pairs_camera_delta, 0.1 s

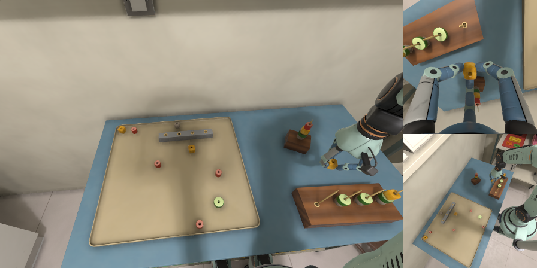R 394 84 544, -1 62 79, -69 -58 44, 25, tips 0 -21 146, 18 10 146, -17 10 146. Base. Camera 1469, 0 -62 -79

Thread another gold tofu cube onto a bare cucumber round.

position x=+49 y=+9 z=-24 rotation rx=+0.0 ry=-4.0 rz=-5.8 grip=-15 thumb thumb_x=+0 thumb_y=+3 thumb_z=-2 index index_x=-3 index_y=-2 index_z=-2 middle middle_x=+3 middle_y=-2 middle_z=-2 | base forward=+0 left=+0 turn_left=+0.0
